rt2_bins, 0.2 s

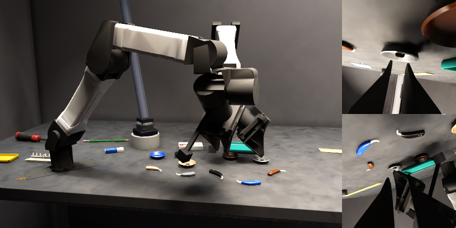R 398 3 99, -33 64 -69, -92 -37 9, 24. L 335 211 30, 46 58 -67, -78 62 0, 19. Camera 907 -462 321, -83 52 -20, 53 85 0

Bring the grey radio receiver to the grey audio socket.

0 128 128 128 128 128 128 174 129 130 120 128 128 129 191
